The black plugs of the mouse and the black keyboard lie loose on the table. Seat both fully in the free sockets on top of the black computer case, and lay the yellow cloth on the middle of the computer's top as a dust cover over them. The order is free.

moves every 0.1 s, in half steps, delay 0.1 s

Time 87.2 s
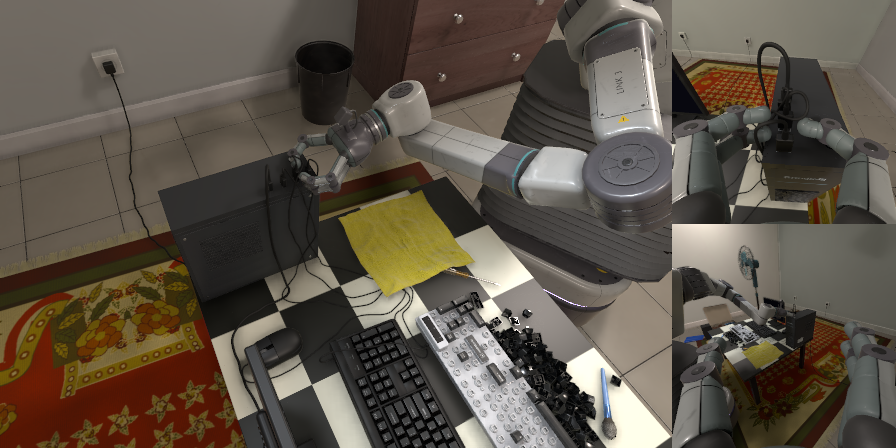C552 R551586553471507404404497529126t500425646i512574647m488574647e645634591 L488639386417533455453500588025t500522629i512479631m488480630e597597344

L493494495494502511500
L492496497492502515500
L490498498491504517500
L489500497492504515500
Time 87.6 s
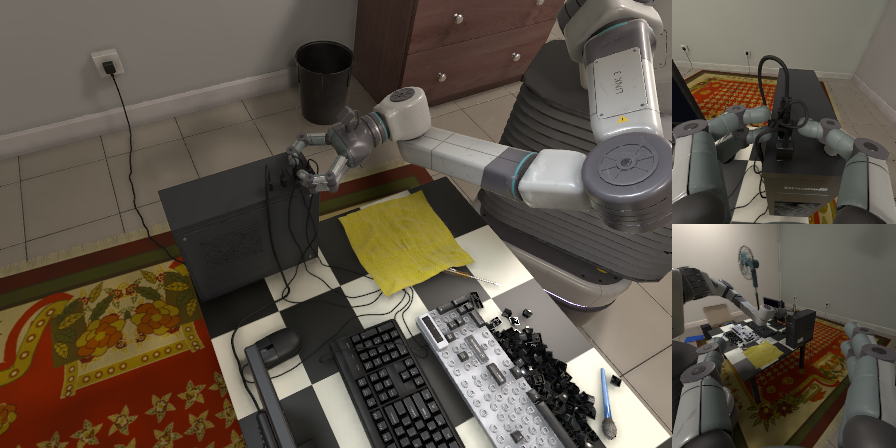C552 R551586553471507404404497529126t500425646i512574647m488574647e645634591 L487637386413523455454499589025t500522629i512479631m488480630e596597344

L492504497492502512500
L494504497
L496506498498500504500
hold
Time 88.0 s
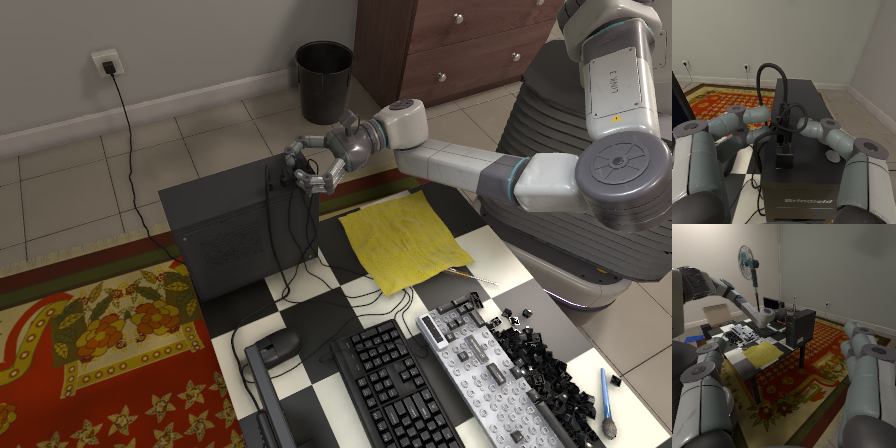C552 R551586553471507404404497529126t500425646i512574647m488574647e645634591 L486636385411514456455500590025t500522629i512479631m488480630e595597344

L497504500
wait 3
Lt500495500i500505500m500505500
hold
L496504498i500505500
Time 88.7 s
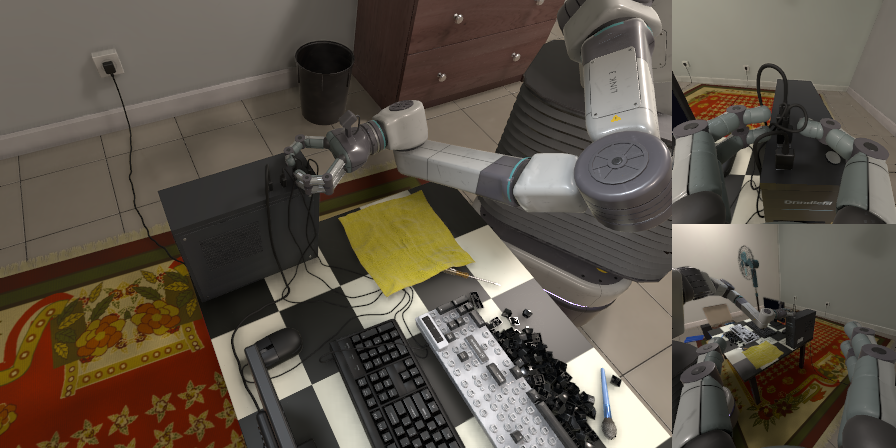C552 R551586553471507404404497529126t500425646i512574647m488574647e645634591 L486637385411514456455499589024t500521629i512480631m488480630e595597344

Lt500497500i500505500m500505500
Lt500498500i500505500m500505500
Lt500497500i500505500m500505500
Lt500502500i500505500m500499500
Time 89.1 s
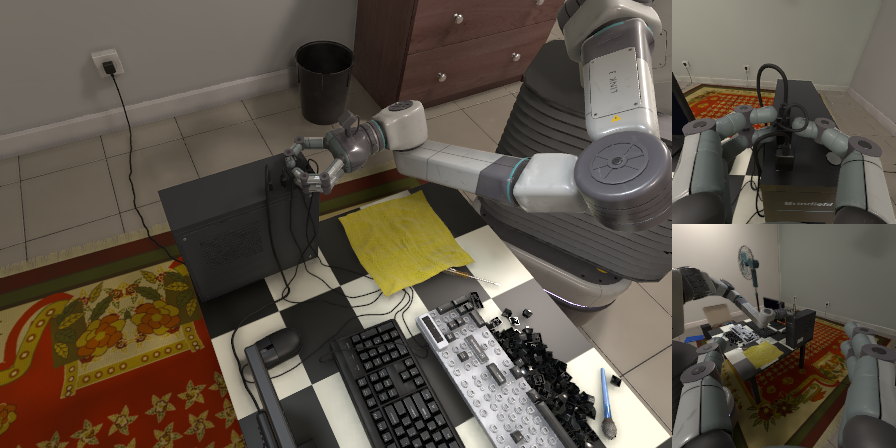C552 R551586553471507404404497529126t500425646i512574647m488574647e645634591 L486637385411514456455499589013t500517629i512486631m488486631e595597344

Li500505500
Li500505500m500499499
Li500505500
Li500505500
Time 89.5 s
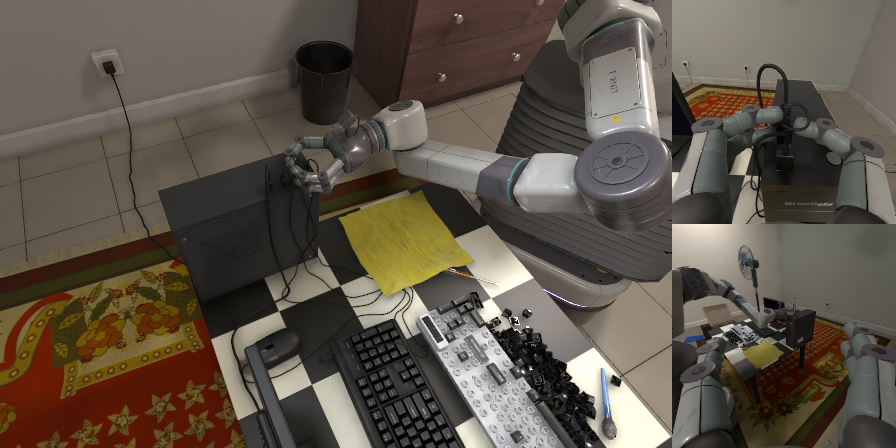C552 R551586553471507404404497529126t500425646i512574647m488574647e645634591 L486637385411514456455499589013t500518629i512491631m488485631e595597344

Li500505500
Li500505500
Lt500495499i500502498m500502499
Lt500489495i500506495m500507497
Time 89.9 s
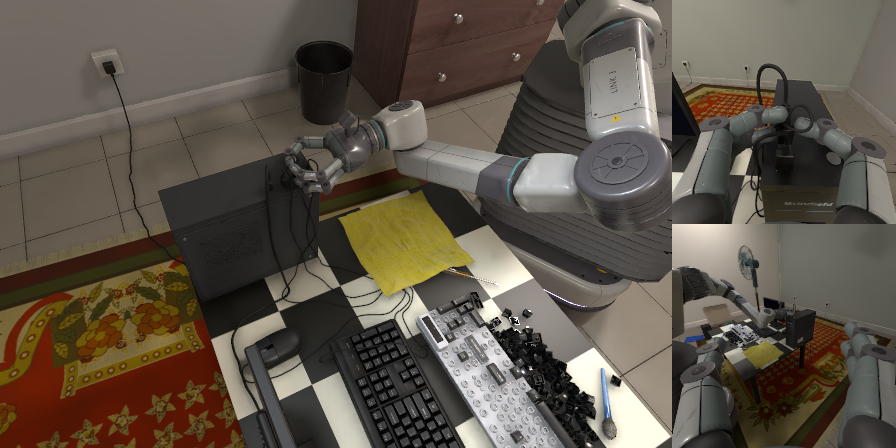C552 R551586553471507404404497529126t500425646i512574647m488574647e645634591 L486636385411514456455499589011t500519630i512496631m488485630e594597344

Lt500486494i500508494m500509496
Lm500509496
Lt500488494i500509495
Li500510494m500509496
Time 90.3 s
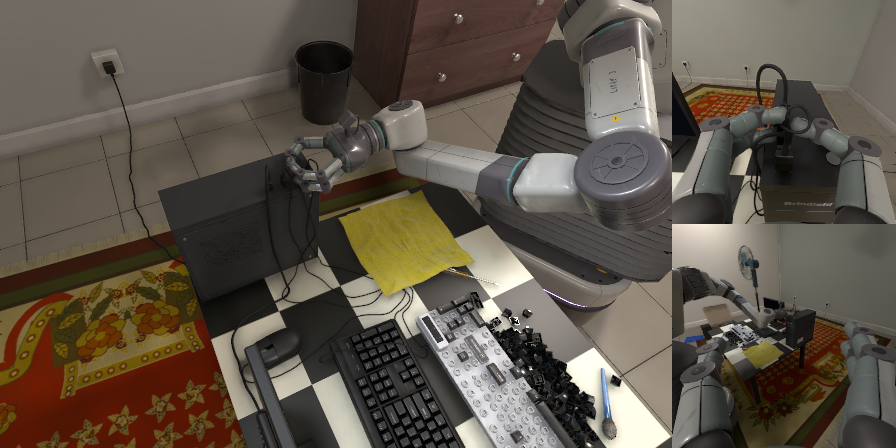C552 R551586553471507404404497529126t500425646i512574647m488574647e645634591 L486636385411514456455499589006t500515629i512496630m488487629e594597344

hold
Lt500488493m500510496
Li500511494
Lt500487493
Li500511493
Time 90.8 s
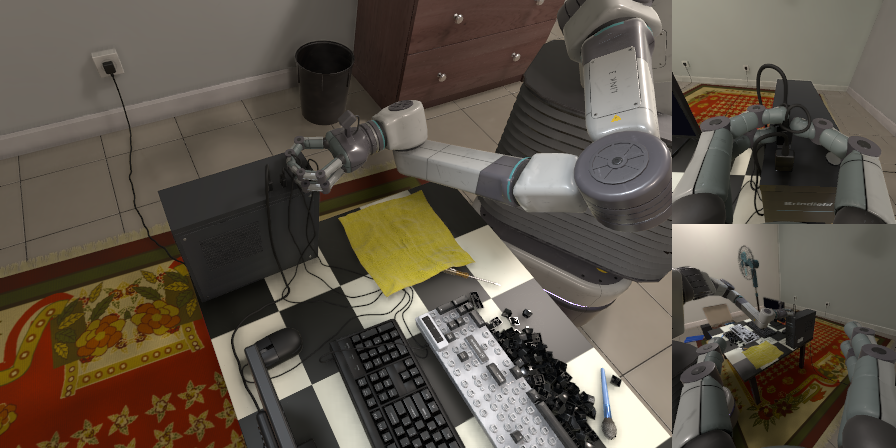C552 R551586553471507404404497529126t500425646i512574647m488574647e645634591 L486636385411514456455499589005t500515629i512497630m488487630e595597344

Li500511493m500511495
Lt500487492
hold
L497506500
L497510500
L499514499
L499520499t500486491i500512492m500512494
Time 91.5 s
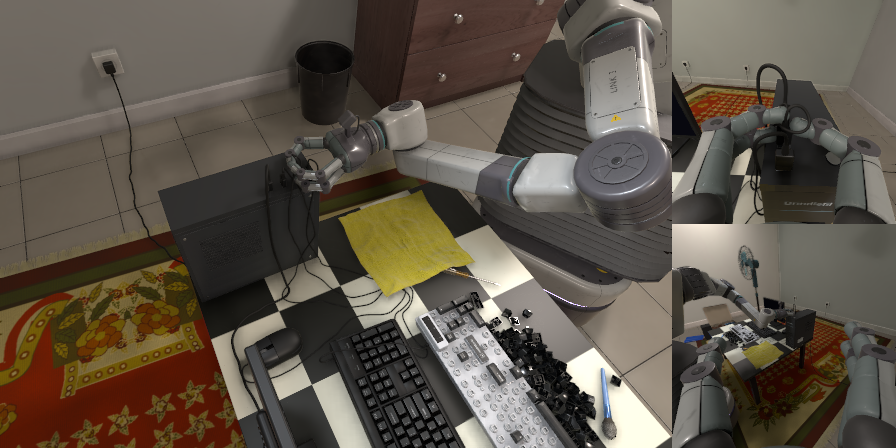C552 R551586553471507404404497529126t500425646i512574647m488574647e645634591 L486637385411514456455499589005t500514629i512497631m488487630e594597344

L499524499t500485491i500513492
L497526497
L497528497t500486492i500512492
L499526499
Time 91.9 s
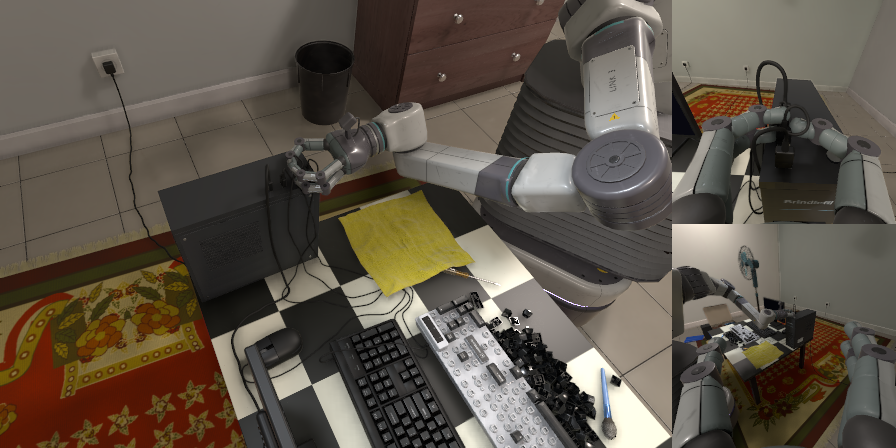C552 R551586553471507404404497529126t500425646i512574647m488574647e645634591 L486638385411513456455499590004t500514628i512497631m488487630e593597344

L499524499
hold
L500520497
L500516497
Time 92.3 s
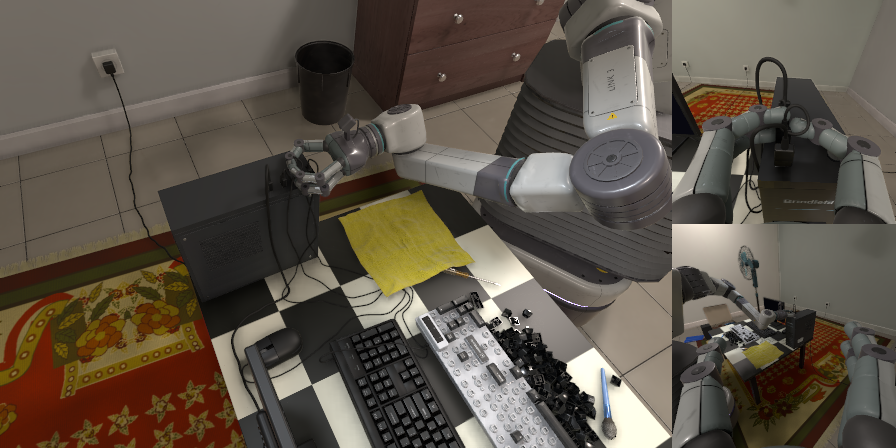C552 R551586553471507404404497529126t500425646i512574647m488574647e645634591 L485638385411513456455499589004t500514628i512498631m488487630e593597344

L500510497
L500506497
L499506499
L499506499500500500500
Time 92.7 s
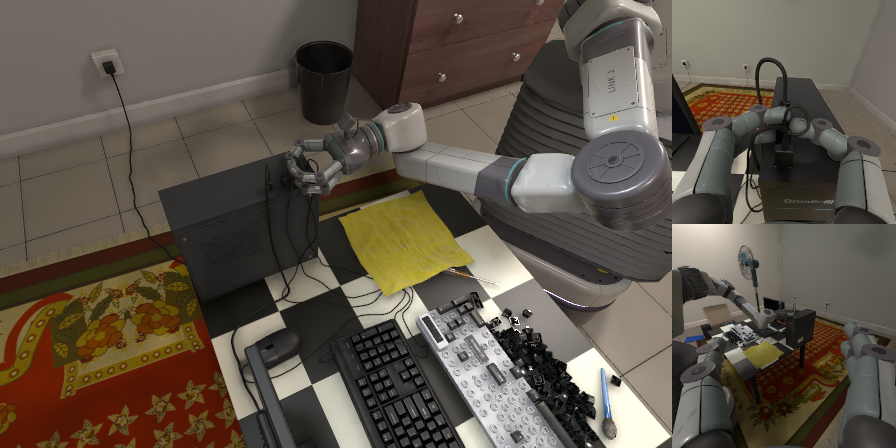C552 R551586553471507404404497529126t500425646i512574647m488574647e645634591 L485638385411514456456500590004t500514628i512498631m488487630e594597344

hold
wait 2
L499504499
L499500499
hold
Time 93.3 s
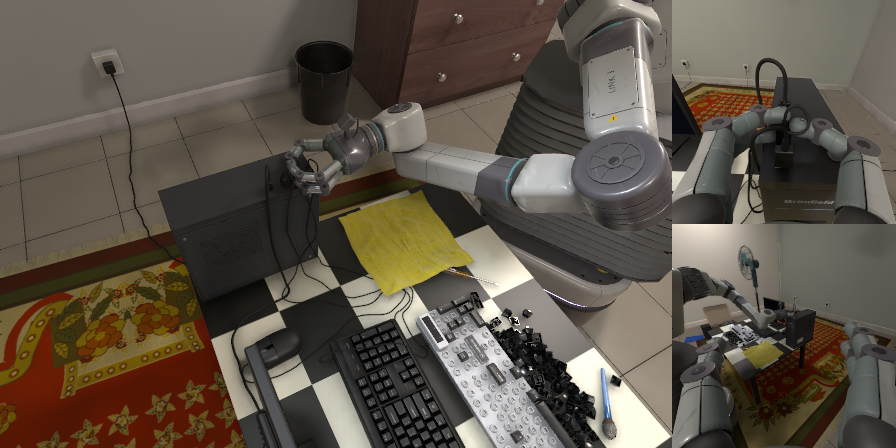C552 R551586553471507404404497529126t500425646i512574647m488574647e645634591 L485638385411514456456500590004t500514628i512498631m488487630e594597344

hold
hold
hold
L500500500
L500498500
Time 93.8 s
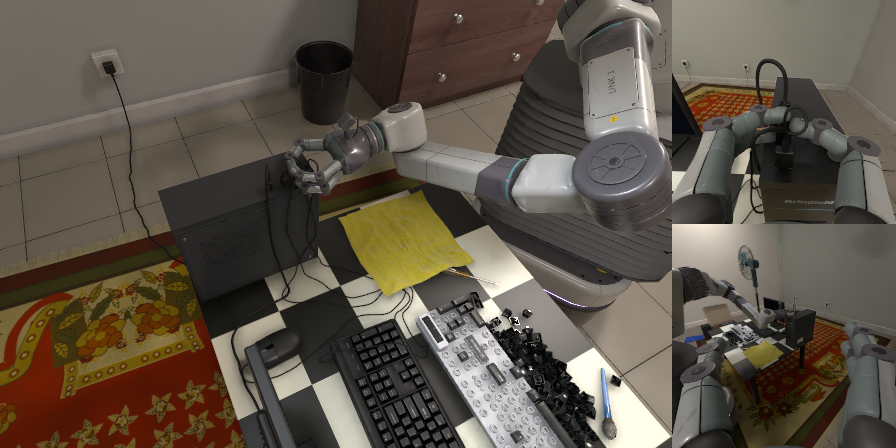C552 R551586553471507404404497529126t500425646i512574647m488574647e645634591 L485638385411514456455500590004t500514628i512498631m488487630e594597344

hold
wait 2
Lt500488493i500509493m500511495
L499502499t500498498i500495498m500501498
Lt500509501i500480500m500490500
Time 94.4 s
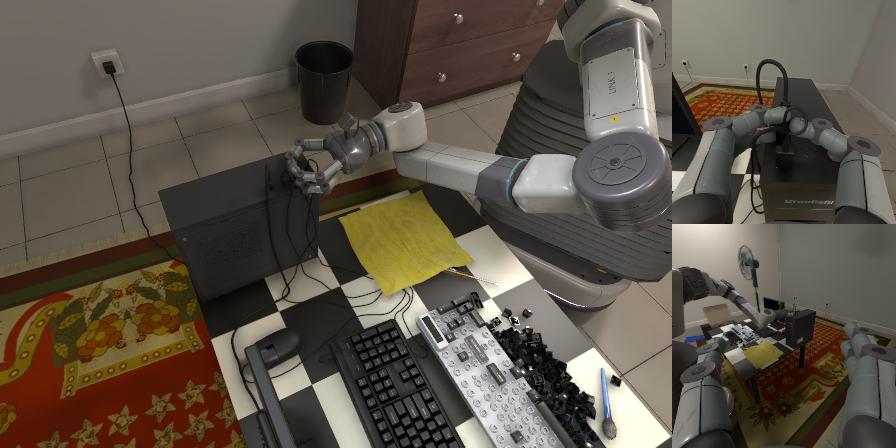C552 R551586553471507404404497529126t500425646i512574647m488574647e645634591 L486638385411514456455500590004t500514628i512498631m488487630e594597344

Lt500514503i500476501m500487501
Lt500515503i500479500m500485501
Lt500510502i500488500m500491501
Lt500504500i500496499m500496500
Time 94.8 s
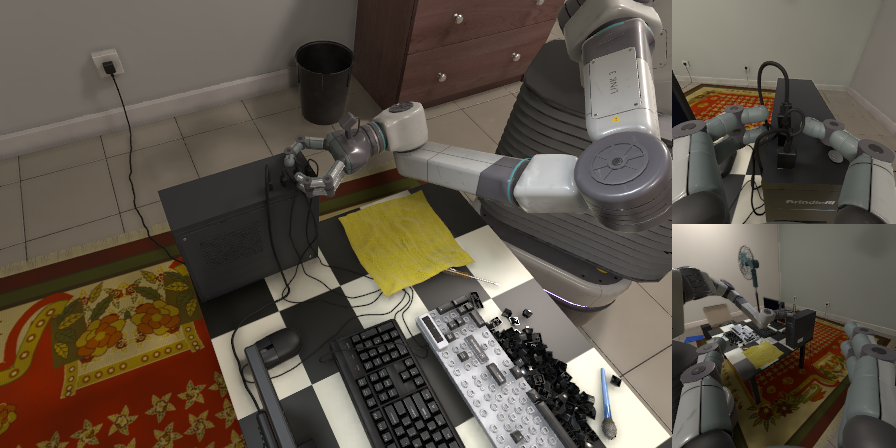C552 R551586553471507404404497529126t500425646i512574647m488574647e645634591 L486637385411514456455499589035t500527631i512475631m488475631e595597344

L499504501t500500499i500499500
L499502501
L497500500t500499499
L497498500
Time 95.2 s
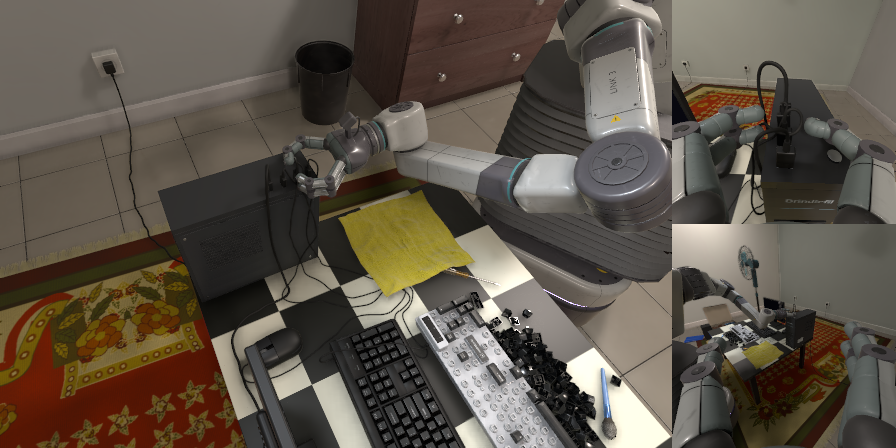C552 R551586553471507404404497529126t500425646i512574647m488574647e645634591 L486637385411514456455500590039t500529630i512473630m488473631e595597344

L497498500
L499500499
hold
hold
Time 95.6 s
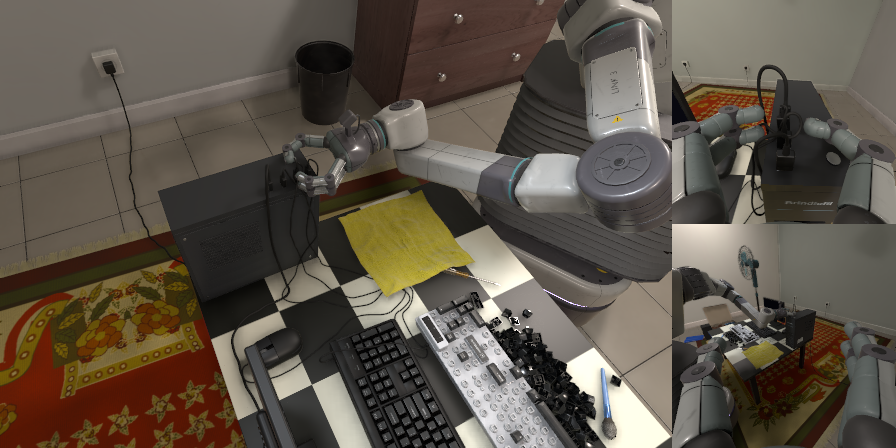C552 R551586553471507404404497529126t500425646i512574647m488574647e645634591 L486636385411514456455500590039t500529629i512473631m488473631e595597344

L497504500
Lt500503500i500497500m500497500
L499504499t500507504i500491505m500492505
L501504499t500511510i500488511m500487512
L506504497t500511512i500492510m500491511
L507504496i500496507
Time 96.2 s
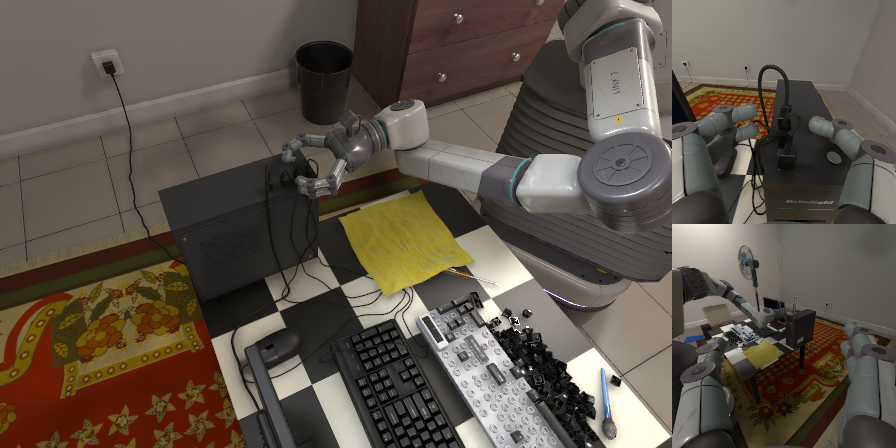C552 R551586553471507404404497529126t500425646i512574647m488574647e645634591 L486636385411514456456500590056t500537636i512463638m488463638e596597344

L509506495i500496505m500497504
L512506495t500503502i500497503m500497502
L518506499500502497500t500501501
L527506505502506496500t500499500
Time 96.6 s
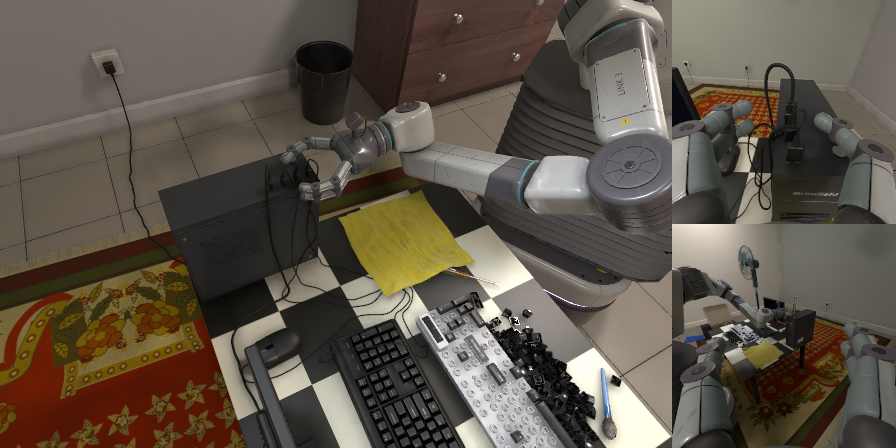C552 R551586553471507404404497529126t500425646i512574647m488574647e645634591 L489636384411514456456500590067t500543643i512458644m488459644e598597344

L534508507502508493500
L537508507502508493500t500500499e546482493
L539512504503512492500t500501500
L540514499503514492500
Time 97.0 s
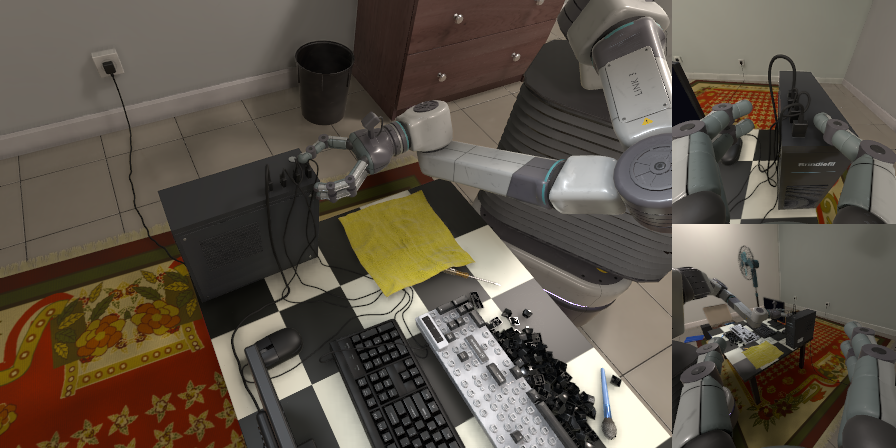C552 R551586553471507404404497529126t500425646i512574647m488574647e645634591 L497637386410519461461500592067t500542642i512458644m488458644e606595342

L538516494502516493500
L530514494502514496500e573484503
L519512496502510496500e555494506
hold
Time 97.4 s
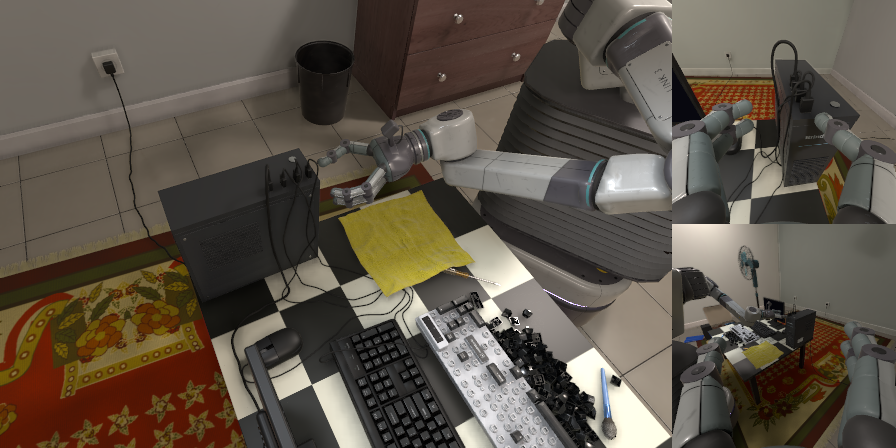C552 R551586553471507404404497529126t500425646i512574647m488574647e645634591 L505640385407524471471500596067t500543643i512458644m488458644e620591342

L497506500
hold
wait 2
L499504499i500499500
Lt500509501i500490501m500491501
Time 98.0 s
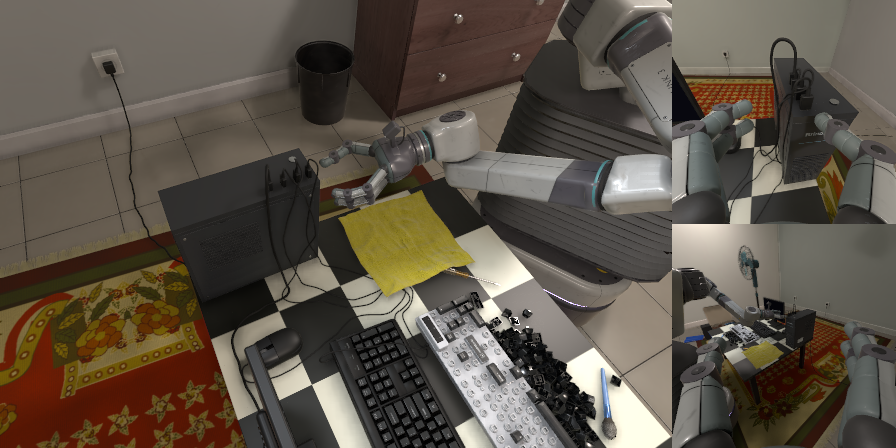C552 R551586553471507404404497529126t500425646i512574647m488574647e645634591 L505640385407524472472500596067t500543643i512458644m488458644e622591343

Lt500530499i500473500m500470500
Lt500548491i500457494m500454493
Lt500547484i500450484m500453486
Lt500532484m500465484
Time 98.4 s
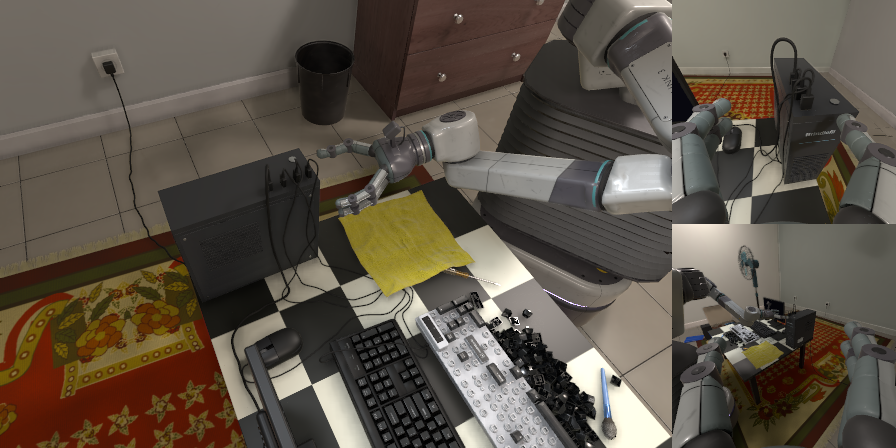C552 R551586553471507404404497529126t500425646i512574647m488574647e645634591 L505640385407524472472500596126t500577641i512427643m488425643e622591343

Lt500517489i500479488m500480488
Lt500510493
Lt500506495
Lt500502497
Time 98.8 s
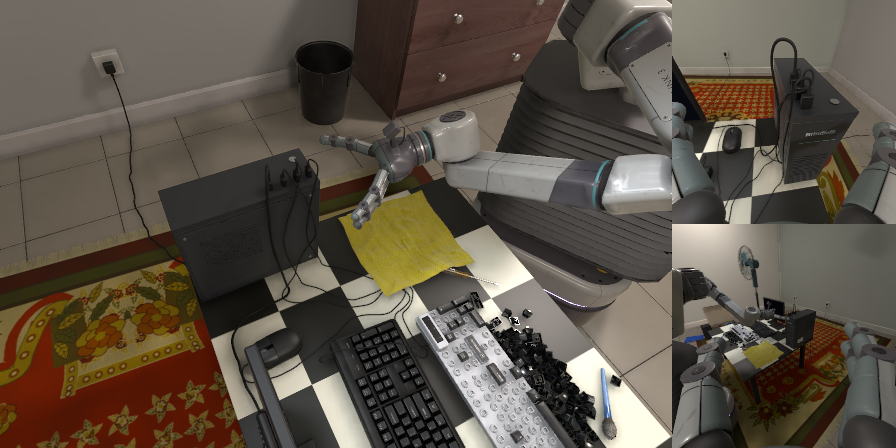C552 R551586553471507404404497529126t500425646i512574647m488574647e645634591 L505640385407524472472500596126t500601627i512398629m488398629e622591343

L501514501501498499500t500495503i500506504m500506504
L511536503503496494500t500490508i500512508m500512508
L522560507507496490500t500488510i500513509m500513509
L531580510508494488500t500489509i500512507m500512507
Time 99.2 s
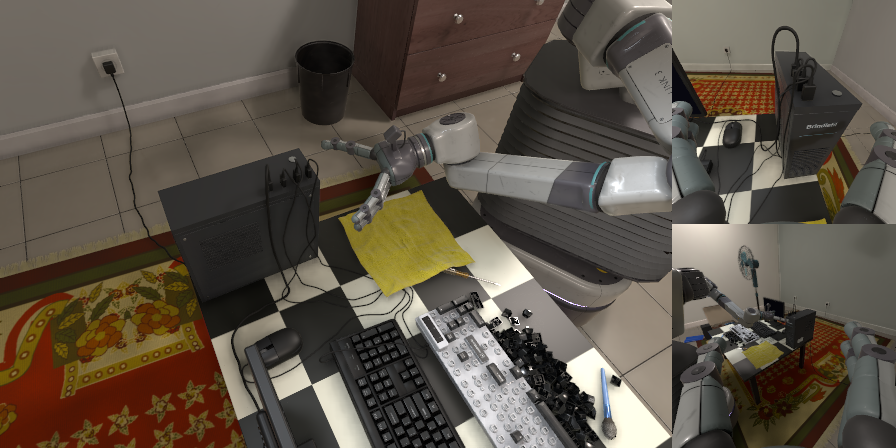C552 R551586553471507404404497529126t500425646i512574647m488574647e645634591 L507644385408527471470500595126t500596631i512405634m488405634e622592343

L536590513509492483500t500497502i500502501m500502501
L538594514509492475500t500499501i500504503m500504503
L536590516510494469500t500497502i500503502m500503502
L536584518510494464500t500487507i500511506m500511506
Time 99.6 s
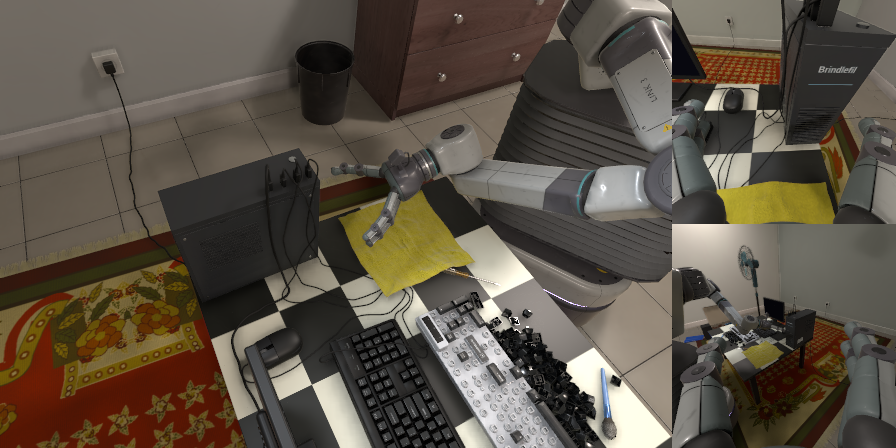C552 R551586553471507404404497529126t500425646i512574647m488574647e645634591 L515663388415541469465498593126t500590636i512412638m488412638e618595343

L535578517509496462500t500498501i500502501m500502501
L533574515509496462500t500501500
L531576515510496464500
L528584515508496465500t500502499
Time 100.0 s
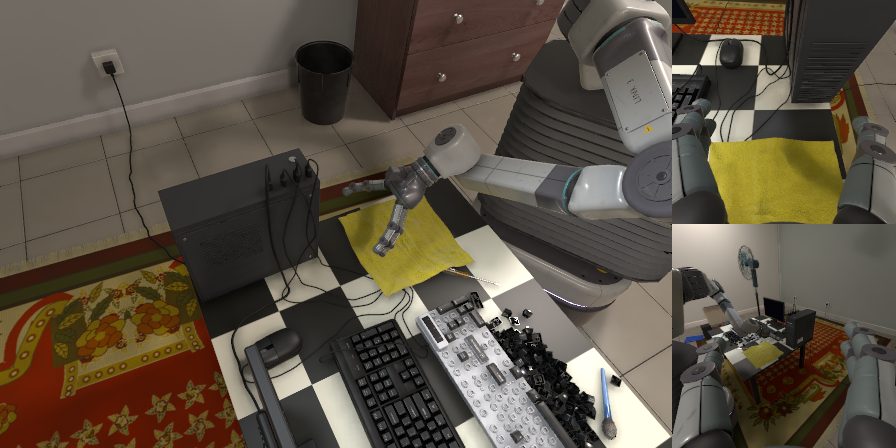C552 R551586553471507405404497529126t500425646i512574647m488574647e645634591 L523679392429564469461502592126t500586639i512416640m488416640e612596343

L522588512507496472500
L512586508505498482500
L504572504503500492500
L500556500
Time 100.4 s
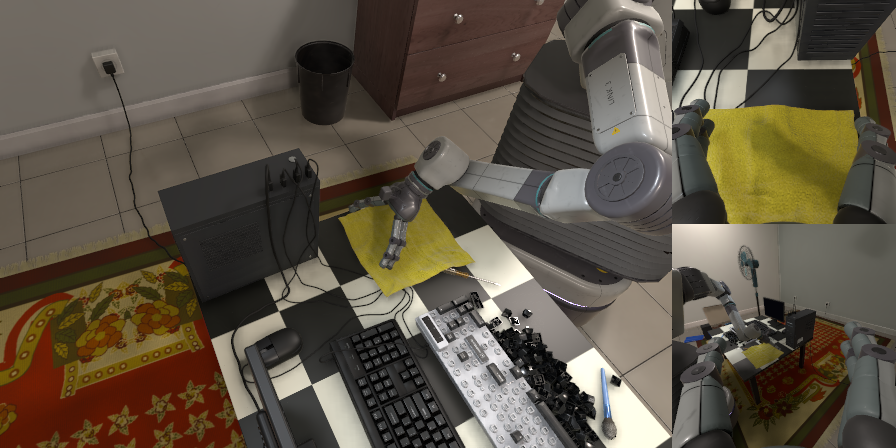C552 R551586553471507405404497529126t500425646i512574647m488574647e645634591 L527697394442576471460504592126t500587638i512415640m488415640e601599344

L500540500
hold
hold
hold
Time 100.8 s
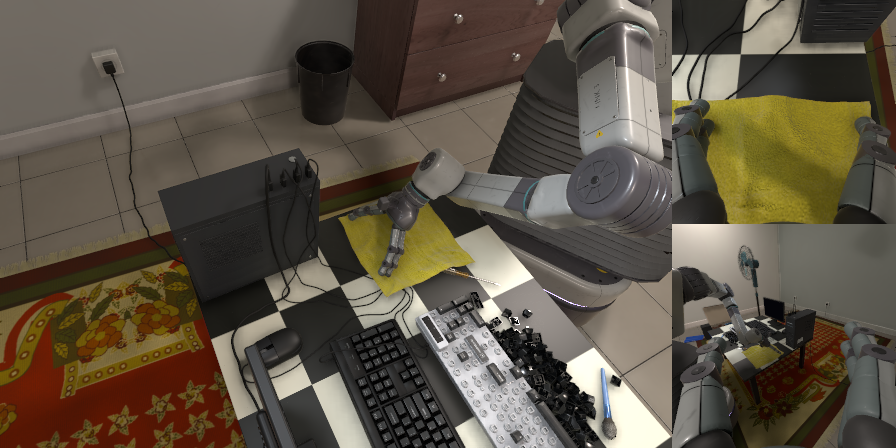C552 R551586553471507404404497529126t500425646i512574647m488574647e645634591 L527703394442576471460504592126t500587638i512415640m488415640e597602345

L497504500
hold
hold
L500506500
L500510500499500499500
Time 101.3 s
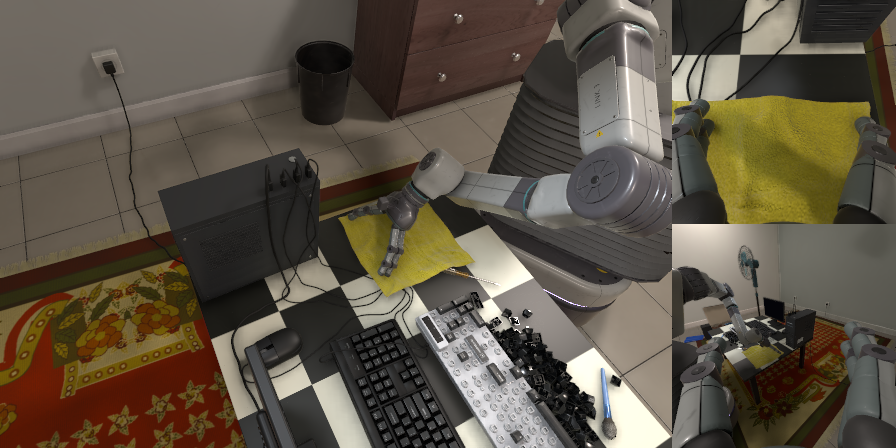C552 R551586553471507404404497529126t500425646i512574647m488574647e645634591 L527703394442576471460504592126t500587638i512415640m488415640e597602345

L500514500
L497516500
L500516500
L500514500
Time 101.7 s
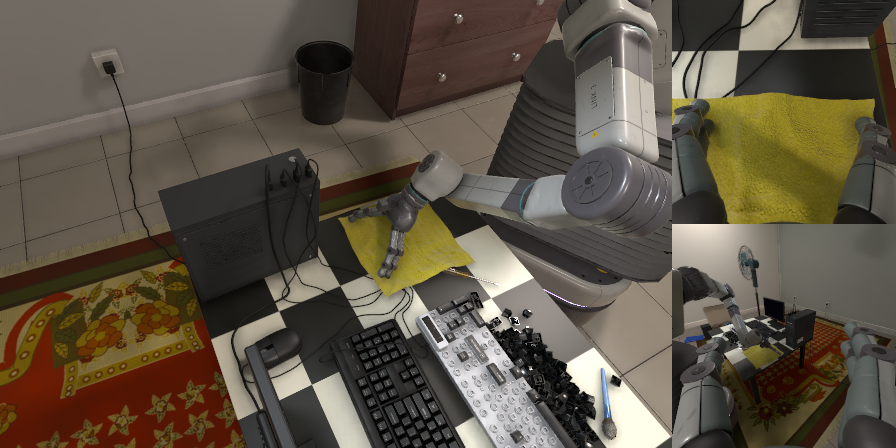C552 R551586553471507404404497529126t500425646i512574647m488574647e645634591 L527705394442576471460505592126t500587638i512415640m488415640e596603345

L499502499
hold
L499504499
hold
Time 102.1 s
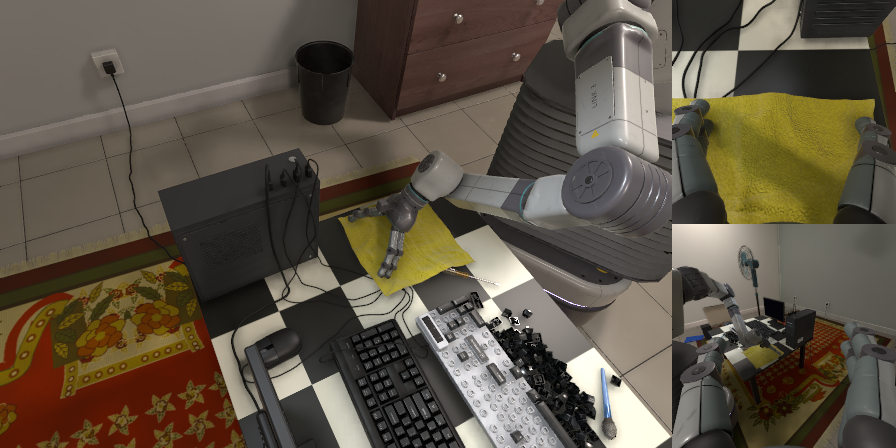C552 R551586553471507404404497529126t500425646i512574647m488574647e645634591 L527705394443577471460505592126t500587638i512415640m488414640e596603345

L500504500
hold
L500504500t500495503i500505503m500505503
L501504501
L501504501m500505503
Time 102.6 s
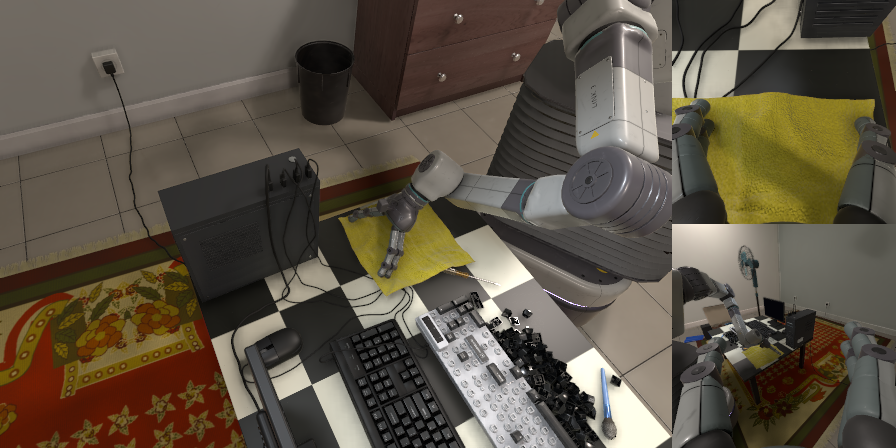C552 R551586553471507404404497529126t500425646i512574647m488574647e645634591 L528705394442577471460505592126t500586639i512417641m488416640e596603345

L501504501t500496503i500504503m500505503
Li500504503
L501504499499502499500t500496503i500504503m500505503
L501502499t500495503i500506503m500505503
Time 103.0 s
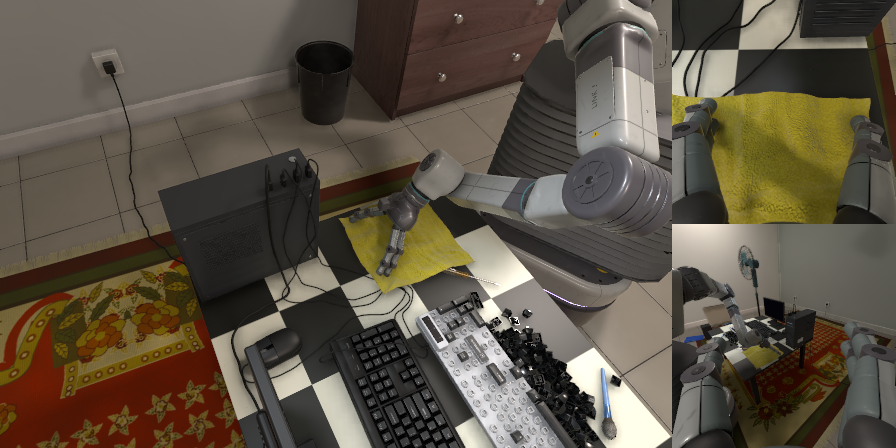C552 R551586553471507404404497529126t500425646i512574647m488574647e645634591 L528705394442576471460505592126t500583641i512422644m488419643e596603345

L501502501t500494503i500507502m500505503
Lt500494503i500507501m500505503
L500504500i500505500m500506502
Lt500496502i500504500m500506502
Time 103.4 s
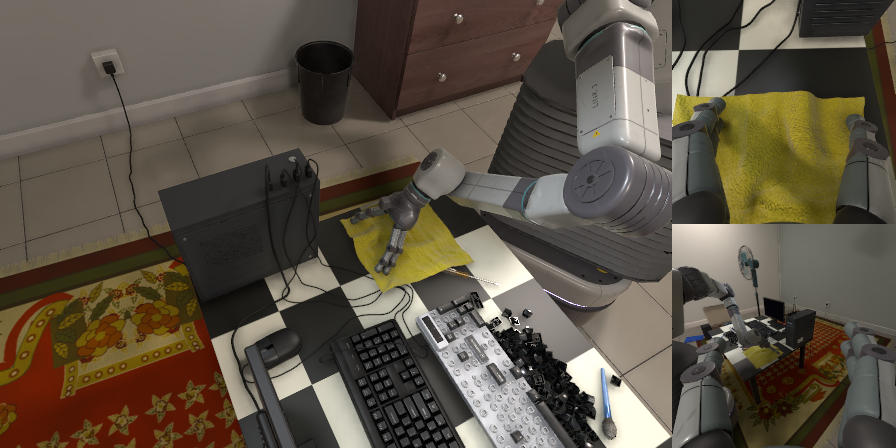C552 R551586553471507404404497529126t500425646i512574647m488574647e645634591 L529704395442577471461505592126t500578644i512430647m488423646e596602345

Lt500495502i500504500m500506501
Lt500494501i500505500m500506500
L499506499499500499500t500494501i500504500
Lt500494500i500504499m500506500
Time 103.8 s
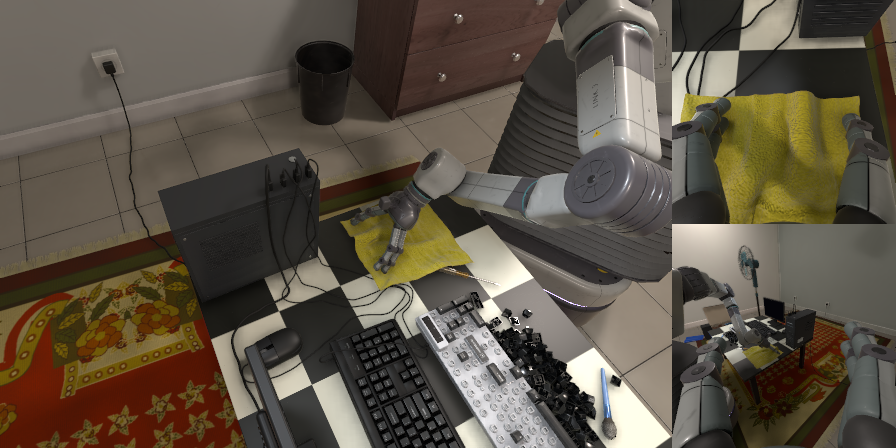C552 R551586553471507404404497529126t500425646i512574647m488574647e645634591 L529704395442577471461505592125t500575645i512435647m488430646e596602345

L499506499499502499500t500494501i500504500m500506501
Lt500493501i500504500m500506501
Lt500493501i500505500m500506500
Li500505500m500506500
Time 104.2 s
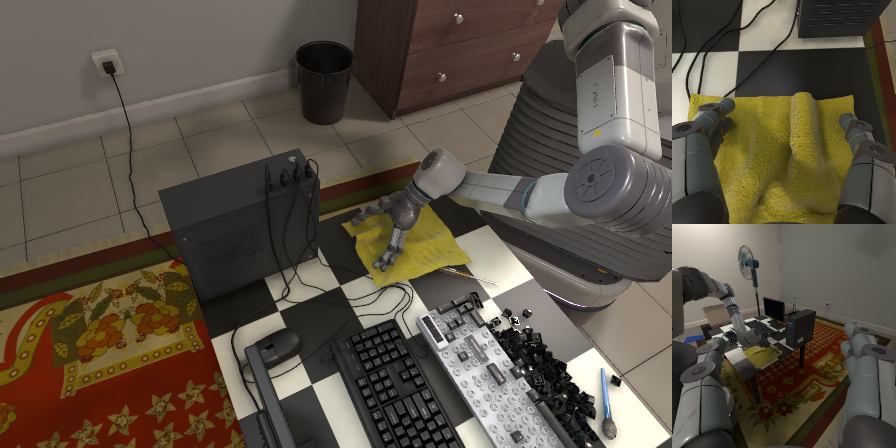C552 R551586553471507404404497529126t500425646i512574647m488574647e645634591 L529704395442577472462506592117t500571645i512440647m488434646e596602345

L500506500497502497500t500494501i500505500m500506500
Lt500494501i500505500m500507501
Lt500494501i500505500m500507501
L500506497t500493500i500505500m500506500
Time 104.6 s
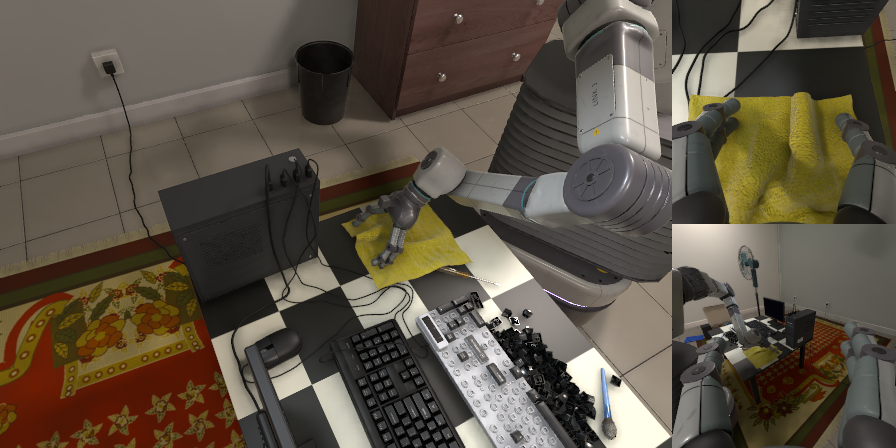C552 R551586553471507404404497529126t500425646i512574647m488574647e645634591 L529704395442577472463506593107t500567645i512445647m488441646e595602345

Lt500493500i500505500
Lt500493500i500505500m500505500
L499506499496502498500t500493500i500505500m500506500
Li500505500m500506500
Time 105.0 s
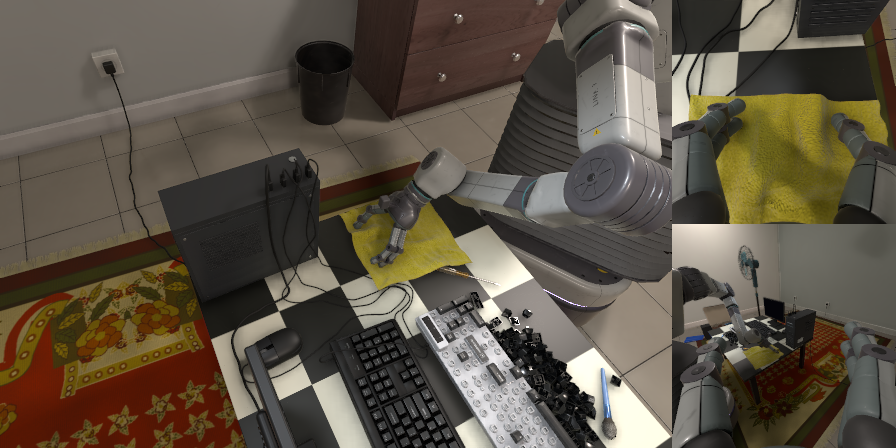C552 R551586553471507404404497529126t500425646i512574647m488574647e645634591 L529704395443577471463507593096t500562645i512451646m488445646e595601345

L499506499t500493501i500505500m500506500
L499504499499502499500t500493501i500505500m500506500
Lt500492501i500505500m500506500
L499504499497502497500t500493500i500505500m500506500
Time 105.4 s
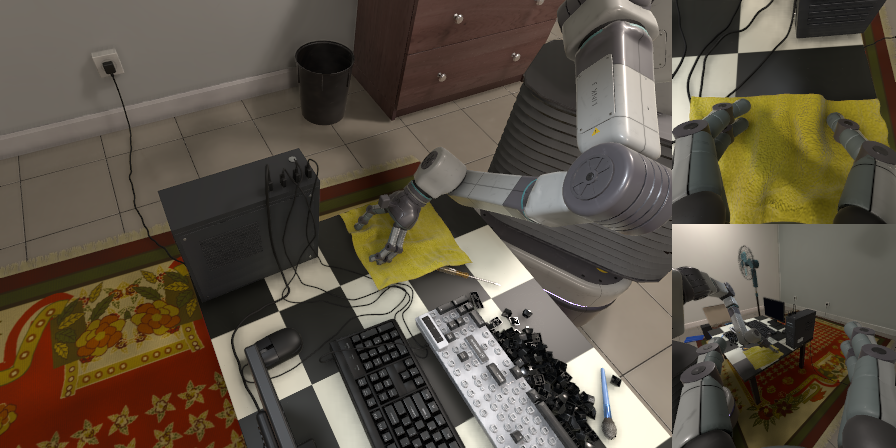C552 R551586553471507404404497529126t500425646i512574647m488574647e645634591 L529703395442577472464508593085t500556645i512456646m488452646e595601345

Lt500494500i500505500m500506500
Lt500494500i500505500m500506500
L499506499497502500500t500494500i500505500m500505500
Lt500494500i500505500m500505500
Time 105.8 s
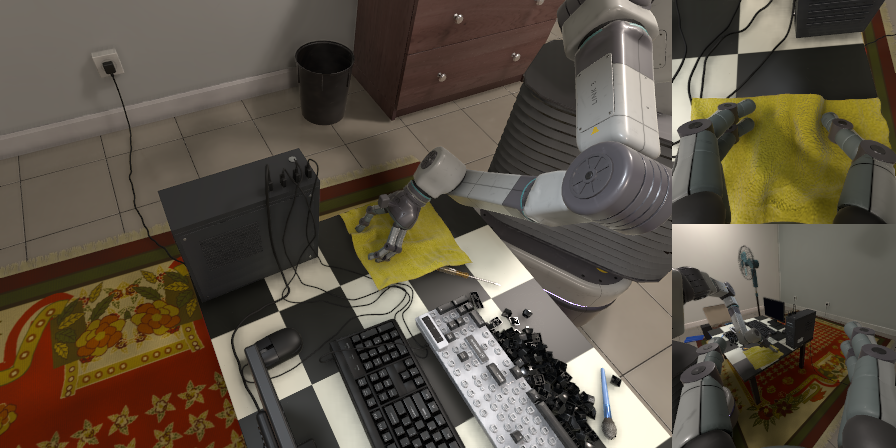C552 R551586553471507404404497529126t500425646i512574647m488574647e645634591 L529703395443577471465509593073t500551645i512462646m488459646e594601345

L499506499497502497500t500494500i500505500m500505500
L499506499497504497500t500494500i500505500m500505500
Lt500494500i500505500m500505500
L499506499496502498500t500494500i500505500m500505500
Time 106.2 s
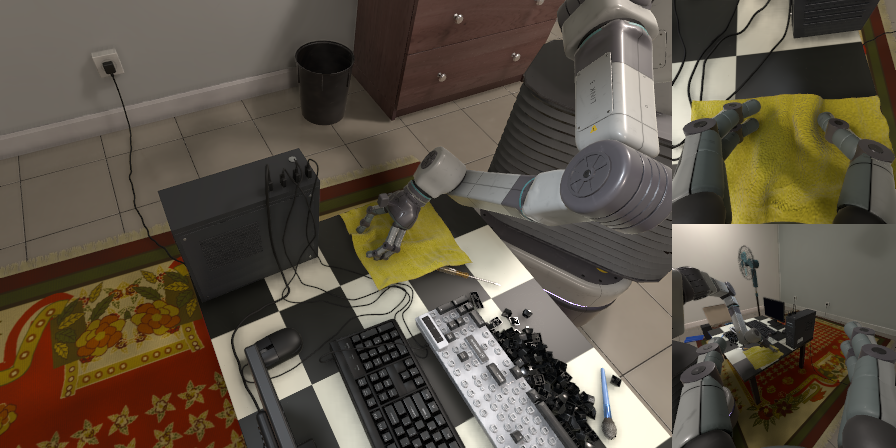C552 R551586553471507404404497529126t500425646i512574647m488574647e645634591 L529703395442577472468510594063t500546645i512467647m488464646e594600345

L499506499496502498500t500494500i500505500m500505500
L500506500497504497500t500494500i500505500m500505500
L500506497496504496500i500505500m500505500
L499506499494504497500t500495500i500505500m500505500
